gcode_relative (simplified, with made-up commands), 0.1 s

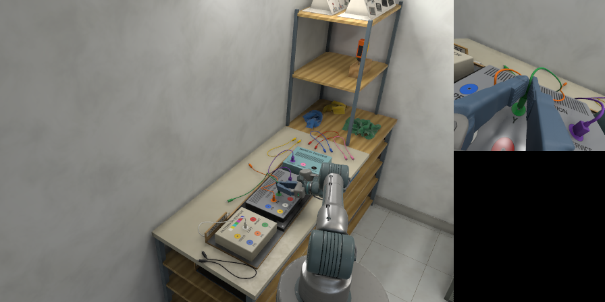R 292 -716 117, 96 -17 -21, -16 -99 4, 4. Base. Camera 83 805 1325, 25 -80 -55, -96 -29 -2

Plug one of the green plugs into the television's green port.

G91 G1 X0.0 Y0.0 Z0.0 A0.0 B0.0 C0.0 S0.0
